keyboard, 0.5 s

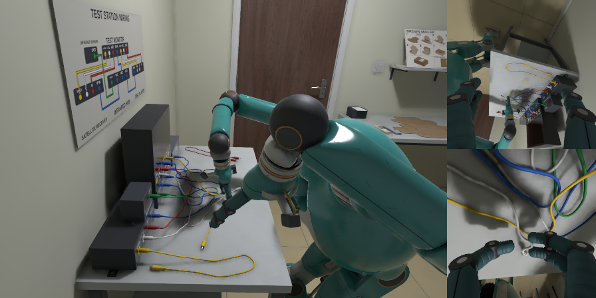R 37 577 922, 16 97 18, -20 -14 97, 19, tips 0 -19 129, 12 17 131, -12 17 130. L 70 314 433, -12 90 41, -97 -1 -26, 126, tips 0 75 145, 12 -74 147, -12 -74 147. Base. Camera 613, 1 38 92, 100 -4 0

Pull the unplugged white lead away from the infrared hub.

R> middle 0 1 7
